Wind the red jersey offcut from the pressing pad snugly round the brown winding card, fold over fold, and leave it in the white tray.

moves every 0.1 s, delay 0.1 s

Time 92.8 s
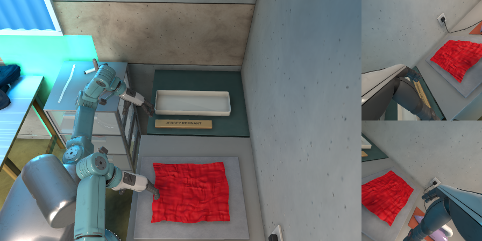C552 R469724347500600500600500494096t515488623i521606624m504606625e446689276 L458736443500600500400500506096t515512623i521394624m504394625e396744467

hold
Lm500502500
Li498500500m500519499
Li496500500m500544485
Li495500500m501556462
Lm502542456
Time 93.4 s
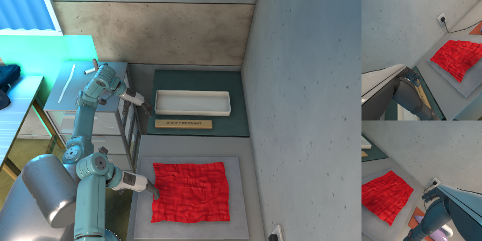C552 R469724347500600500600500494096t515488623i521606624m504606625e446689276 L458736443500600500400500506081t515512623i518394624m504438610e396744467

Li498500500m502519468
hold
Lm500502493
Lm500500495
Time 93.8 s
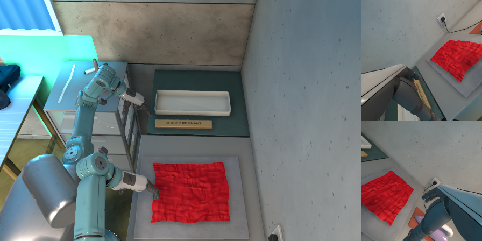C552 R469724347500600500600500494096t515488623i521606624m504606625e446689276 L458736443500600500400500506071t515512623i516395624m506457578e396744467

Rm500498500
Ri498500500m500481499
Ri496500500m500456485
Ri495500500m501444462
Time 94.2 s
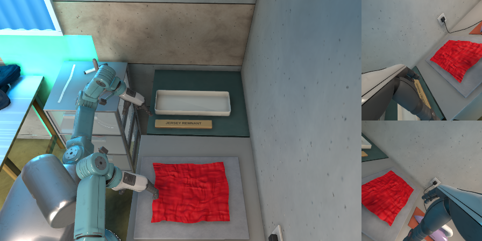C552 R469724347500600500600500494096t515488623i520606624m504595625e446689276 L458736443500600500400500506072t515512623i516395624m506456574e396744467

Rm502458456
Ri498500500m502481468
hold
Rm501498493
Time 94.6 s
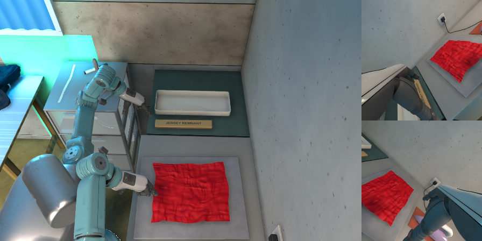C552 R469724347500600500600500494071t515488623i516605624m506544579e446689276 L458736443500600500400500506072t515512623i516395624m506456574e396744467

Rm500500495
R499498500 L499498500
R498492500e501496501 L499492500e506497501
R498484500500500499500e500490502 L498484500500500499500e509491501
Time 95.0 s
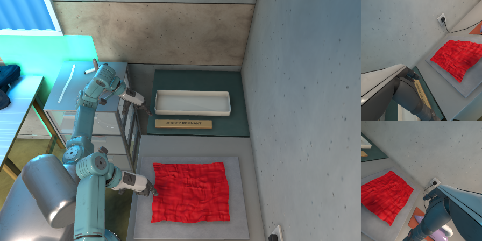C552 R469723347500600500600500494072t515488623i516605624m506544574e446689277 L458734443500600500400500506072t515512623i516395624m506456574e398744467

R498477500e497484502 L498477500e507483501
R498473500e495482502 L498473500e508478501
R500473500e495482502 L500474500e505476500
R501477500e495482502 L500477500e501477500
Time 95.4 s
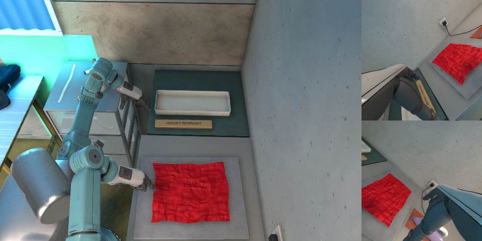C552 R468714347501600500600499494072t515488623i516605624m506544574e445683277 L457725443501600500400501506072t515512623i516395624m506456574e400738467

R500480500e495482501 L500479500e498478500
R500480500e495482501 L500479500e498478500
R500481500e496482501 L500481500e497479500
R500480500e495481501 L501481500e496478500
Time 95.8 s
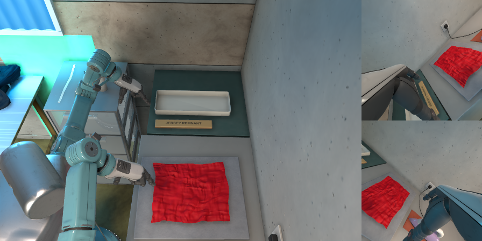C552 R468704347501600500600499494072t515488623i516605624m506544574e442674278 L457715443501600500400501506072t515512623i516395624m506456574e400726467

R500480500e495481501 L501479500e497477500
R501480500e496482501 L501480500e497478500
R502480500e496482501 L501479500e497477500
R502482500e497483501 L501482500e497479500
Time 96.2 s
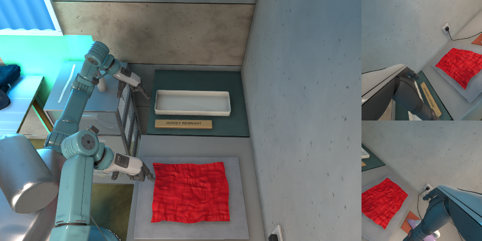C552 R468696347501600500600499494072t515488623i516605624m506544574e441668278 L457707443501600500400501506072t515512623i516395624m506456574e399719467

R502488500500500501500e499485499 L501487500500500501500e496483500
R502495500e501493499 L502495500e498492500
hold
L501501500
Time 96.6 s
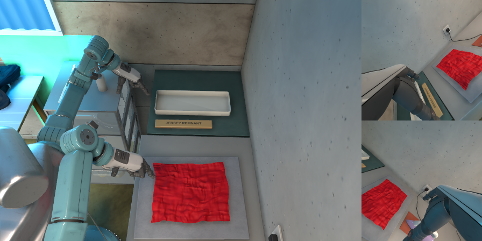C552 R469692347500600500600500494072t515488623i516605624m506544574e441663278 L458703443500600500400500506072t515512623i516395624m506456574e398712467

hold
hold
hold
hold
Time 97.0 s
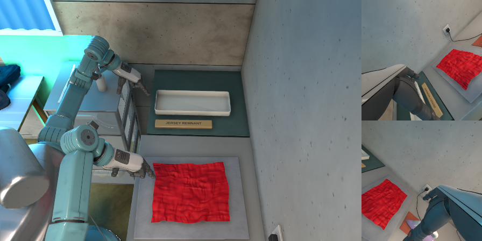C552 R469692347500600500600500494072t515488623i516605624m506544574e440663278 L458703443500600500400500506072t515512623i516395624m506456574e398712467

L502501501499498500500
L505504502498494501500
L509507504496490501500
L512510506495486502500
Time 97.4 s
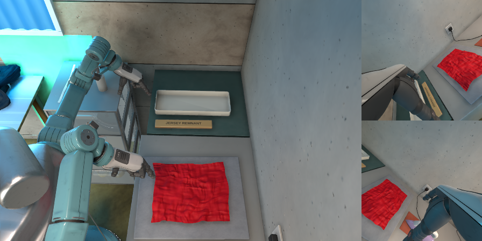C552 R469692347500600500600500494072t515488623i516605624m506544574e440663278 L460705443499600497400499498072t515512623i516395624m506456574e398712467

Re500500500 L515513509494482502500e504505500
L519517511493479502500e505506499
L522520512492476502500e504507499
Re501501500 L523524513492473502500e505507499
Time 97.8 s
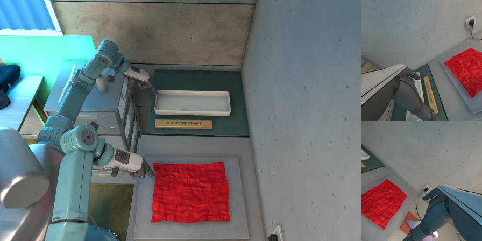C552 R469692347500600500600500494072t515488623i516605624m506544574e440663278 L467712447498599486405494470072t515512623i516394624m506456574e399714467

L524526514493471501500e505509499
L525528515494470500500e505509499
L526531516495469499500e508509498
L526531517496469498500e508509498
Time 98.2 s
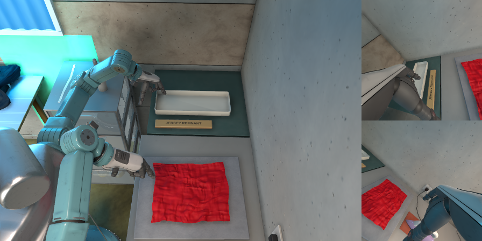C552 R469692347500600500600500494072t515488623i516605624m506544574e441663278 L478723453505597477426488433072t515512623i516394624m506456574e402718467

L524531516497469496500e507509498
L523531516499471495500e507508498
L521530515500473494500e509508497
L519528513501475494500e509508497
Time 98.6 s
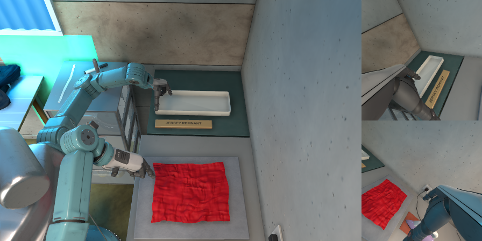C552 R469692347500600500600500494072t515488623i516605624m506544574e441663278 L487734460518596479455489411072t515512623i516394624m506456574e404720466

L517525511502478493500e509506497
L515521510503481492500e506505498
L513518509503484492500e505506498
L511515508503486493500e506504498
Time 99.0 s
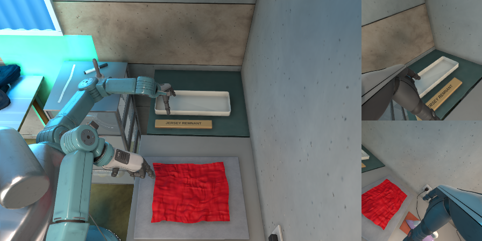C552 R469692347500600500600500494072t515488623i516605624m506544574e441663278 L495745465535593491486496401072t515512623i516394624m506456574e408723465

L508512506502489494500e505502498
L506509504502492495500e503501499
L504506502502495497500e503501499
L502503501
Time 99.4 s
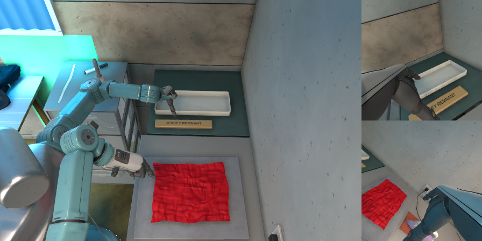C552 R469692347500600500600500494072t515488623i516605624m506544574e441663278 L498749467541591498497499400072t515512623i516394624m506456574e410724464

L501500501500499499500
hold
hold
hold
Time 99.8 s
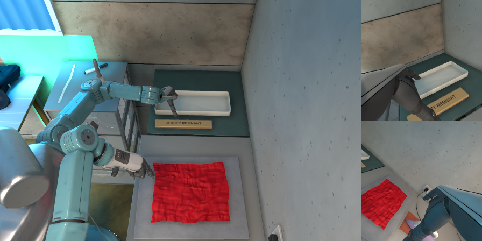C552 R469692347500600500600500494072t515488623i516605624m506544574e441663278 L498749468542591499499500400072t515512623i516394624m506456574e410724464

R501506499t500504501i499497501e499498497 L501502500t500496501i499503501
R501513498t500509501i499491501e499498493 L501504501t500491501i499509501
R502524495500499500500t500511501i500489501e501501489 L502508501t500489501i500511501
R503535492t500513500i500488500e507508486 L504511502t500487500i500512500
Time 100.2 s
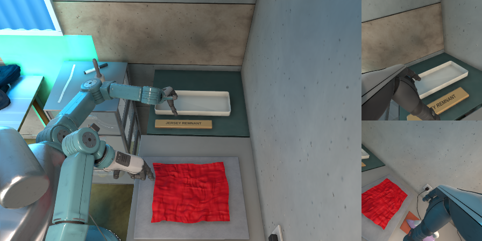C552 R470697346500600500600500495059t515496624i515597625m506544574e441663275 L499751468542591499499500400059t515504624i515403625m506456574e410725464

R504545491500499500500t500512500i500488500e512515484 L506516503t500494501i500505501
R504549490500499500500t500513500i500487500e514518485 L507519504t500476500i501524500m500500498
R503552490500498500500t500514500i500487500 L508524505t500496500i500504500m500501500
R503551490t500508500i500494500 L509526505t501486499i501513499m500500499
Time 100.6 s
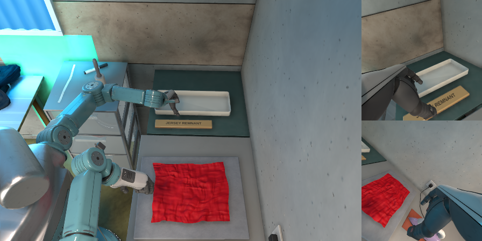C552 R471717342500600500600500497036t515511624i515581625m506544574e446670270 L501759470542591499499500400032t515486625i516421626m506457573e411728463

R503552490500499500500t501524496i502478496m500500497 L509528505t500504499i500495499m500500501
R504551490500499500500t500501500i500497500m500499500e514526489 L509528506t500506500i500494500
R504551490500498500500t500504500i500493500m500499500e514529490 L508529505
R504551489t499492502i499508502m500500502e513530490 L508528504
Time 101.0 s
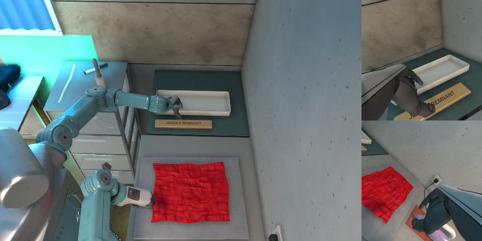C552 R473739338500600500600500499021t516521624i516571625m506543574e452680266 L505771472542591499499499400041t516492625i515414626m506457574e413734461

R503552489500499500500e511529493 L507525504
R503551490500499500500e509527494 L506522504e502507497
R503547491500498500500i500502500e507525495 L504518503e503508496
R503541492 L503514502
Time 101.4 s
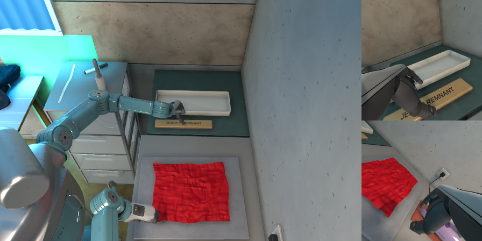C552 R474760334500600500600500501027t515518625i515576626m506543575e456692263 L508780474542591499499500400044t516494625i515413626m506457574e414738459

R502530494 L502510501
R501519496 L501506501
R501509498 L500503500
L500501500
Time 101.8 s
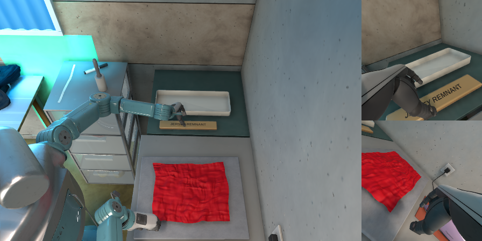C552 R475769332500600500600500501027t515517625i515576626m506543575e457697263 L508783474542591499499500400044t516494625i515413626m506457574e415739458

hold
hold
L505500498
L512500496
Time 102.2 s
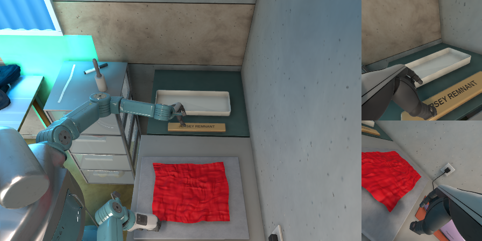C552 R475769332500600500600500501027t515517625i515576626m506543575e457697263 L509783474542591499499500400044t516494625i515413626m506457574e415740458

L522500493
L529499491
L526499492
L518499494501501500500
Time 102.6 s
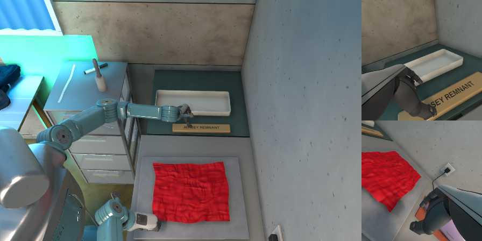C552 R475769332500600500600500501027t515517625i515576626m506543575e457697263 L519783471542591499499499400044t516494625i515413626m506457574e425744451

L508500497
hold
hold
L504502499t500499500i500501500
L510504498i500502500
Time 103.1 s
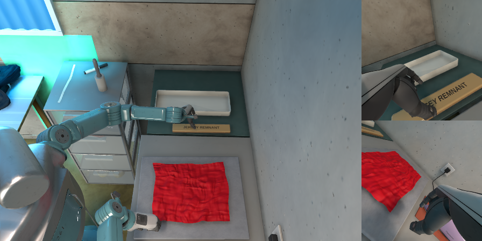C552 R475769332500600500600500501027t515517625i515576626m506543575e457697263 L521783470542591499498500400044t516494625i515413626m506457574e428745449

R500500500 L519508495t500493500i500507500m500500498
L523512494499499500500t500501500i500499500m500500501
L519518495t500496500i500504500m500500499
L511521497t500501500i500498500m500500501
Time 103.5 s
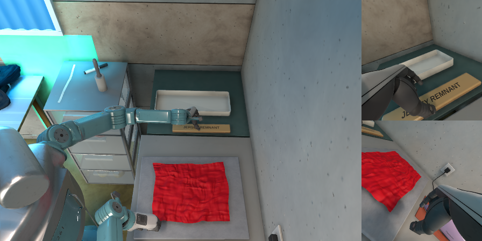C552 R475769332500600500600500501027t515517625i515576626m506543575e457697263 L529787468542591499499499400040t516491625i515416626m506457574e435746442

L504519499
L501514500
hold
hold
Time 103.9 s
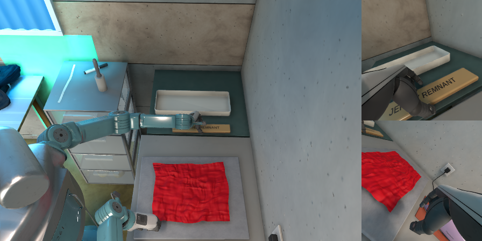C552 R475769332500600500600500501027t515517625i515576626m506543575e457697263 L531794468542591499499499400040t516491625i515415626m506457574e437748440

hold
L500501500t500497500i500504500
Lt500491500i500510500
Lt500490500i500511500
Lt500490500i500505500
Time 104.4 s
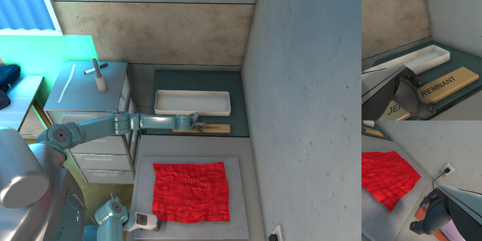C552 R475769332500600500600500501027t515517625i515576626m506543575e457697263 L531794468542591499499499400032t516486625i515422626m506457574e437748440

Lt500500499i500503499
Lt500494498i501510498m500500498
Lt501488498i502517497m500500497
Lt501484498i502517497m500500497
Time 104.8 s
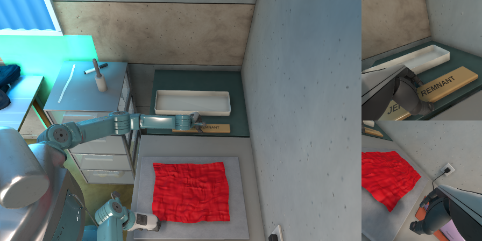C552 R475769332500600500600500501027t515517625i515576626m506543575e457697263 L531794468542591499499499400030t515485624i515425625m506457573e437748440

L500496500t501482497i501517496m500500497
L500490500t501481497i501517497m500500497
L500479499m500500497
L500466498m500500497e499488510
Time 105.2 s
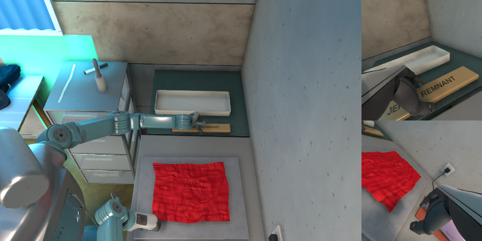C552 R475769332500600500600500501027t515517625i515576626m506543575e457697263 L531792468542591499499499400029t515485624i515425625m506456569e436747441

L498460494500502500500e497486512
L495463487500506500500m500500497
L493473480500511500500
L491487474500515500500m500500497
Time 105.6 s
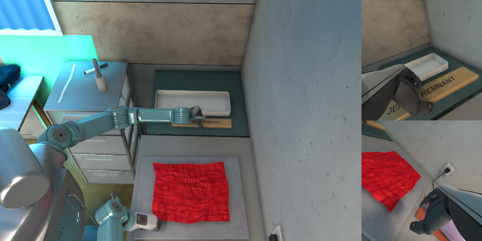C552 R475769332500600500600500501027t515517625i515576626m506543575e457697263 L530778465542591498495500400029t515485624i515425625m506456567e435743445

L490496470500518500500
L489500468500519500500
L489501467500519500500m500499499
L489501466500519500500
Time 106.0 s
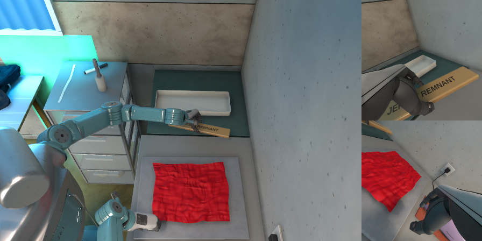C552 R475769332500600500600500501027t515517625i515576626m506543575e457697263 L526775453541591488472500404029t515485624i515425625m506456564e428743450

L489501466499519500500e487496510
L489501467499519500500e488494510
L490501467500519500500
L489502466500519500500
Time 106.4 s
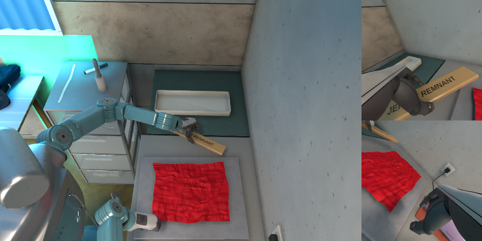C552 R475769332500600500600500501027t515517625i515576626m506543575e457697263 L521775436535590476444500417029t515485624i515425625m506455563e421742454

L489502466499519500500
L489502466499519500500
L490501467500519500500
L490501467500519500500
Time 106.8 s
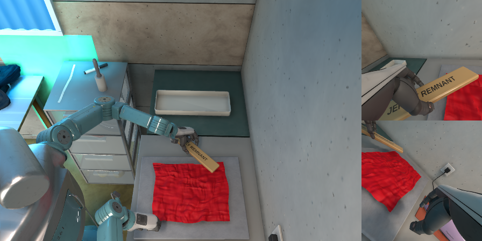C552 R475769332500600500600500501027t515517625i515576626m506543575e457697263 L516776422528590468424500435029t515485624i515425625m506455563e419742456

L490501467500519500500
L490501466500519500500
L490502466500519501500
L490503467499519501500
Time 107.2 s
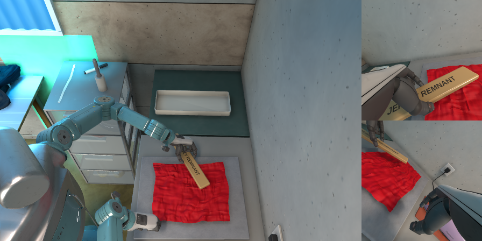C552 R475769332500600500600500501027t515517625i515576626m506543575e457697263 L512776407518591462409501459029t515485624i515425625m506455563e419742455

L491505469499519500500
L492506471500519500500
L492509473500516500500
L492512475500511500500e505505495
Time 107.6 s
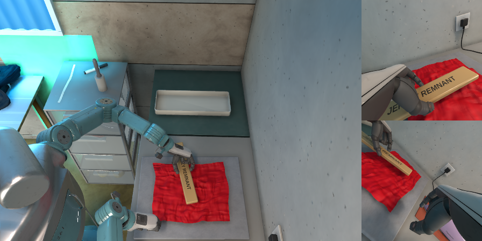C552 R475769332500600500600500501027t515517625i515576626m506543575e457697263 L508779394507591458401500485029t515485624i515425625m506455563e421744453

L492516475499508500500
L493519476499506500500
L494520480500505500500
L495517485500503500500
